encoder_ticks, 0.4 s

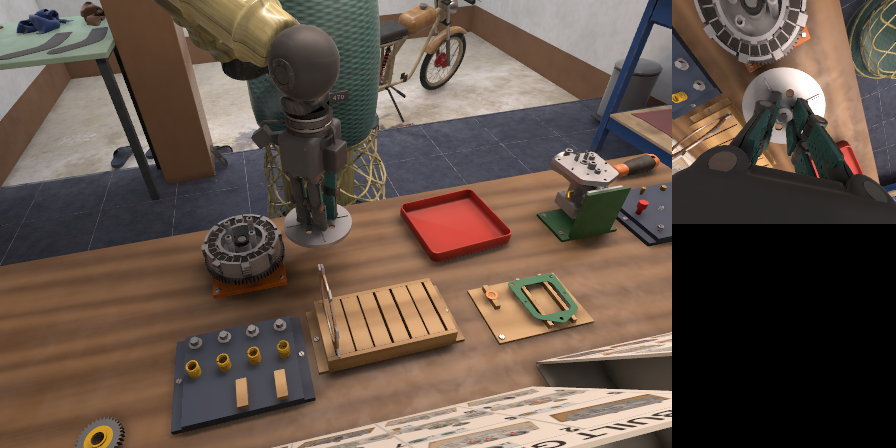R joints 142 29 35 97 -46 -68 -6, 757 -202 113, -1 0 -100, -68 73 0, 19. Torso joints 456. Base. Camera 1267 -307 529, -73 19 -65, 29 96 -4
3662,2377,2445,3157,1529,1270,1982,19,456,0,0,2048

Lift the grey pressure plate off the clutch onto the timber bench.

3613,2365,2429,3184,1496,1349,2012,9,455,0,0,2048
